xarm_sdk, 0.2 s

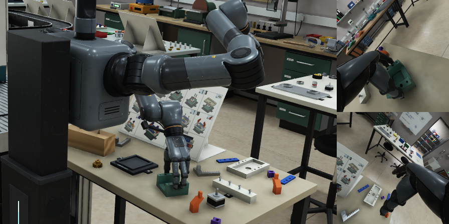R 532 -239 387, 0 0 -100, 100 0 0, 96, tips 17 -13 122, 29 106 123, 6 107 125, -18 107 121. L 257 -216 43, 1 0 -100, 41 91 0, 83, tips 17 4 124, 28 -95 125, 6 -95 124, -13 -40 66. Base. Camera -892 -1221 734, 71 64 -29, 69 -72 8
right.set_servo_cartesian([531.7, -238.5, 386.8, -180.0, -0.1, 89.9])
right.set_gripper_position(850)
right.move_thumb(16.8, -12.7, 121.9)
right.move_index(29.1, 106.0, 123.5)
right.move_middle(5.6, 107.0, 124.6)
right.move_ring(-18.0, 106.8, 121.1)
left.set_servo_cartesian([256.7, -216.1, 42.7, -180.0, 0.4, 155.7])
left.set_gripper_position(737)
left.move_thumb(17.0, 4.5, 123.5)
left.move_index(28.0, -95.2, 124.6)
left.move_middle(5.6, -95.4, 124.5)
left.move_ring(-13.1, -40.1, 66.3)
base.move(0.0, 0.0, 0.0)

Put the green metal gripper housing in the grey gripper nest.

right.set_servo_cartesian([531.7, -238.3, 386.8, -180.0, 0.0, 89.9])
left.set_servo_cartesian([256.7, -216.1, 42.8, -179.9, 0.5, 155.7])
left.set_gripper_position(587)
left.move_thumb(18.0, -25.6, 124.5)
left.move_index(27.0, -81.2, 125.6)
left.move_middle(5.6, -82.4, 123.5)
left.move_ring(-13.1, -40.1, 63.7)
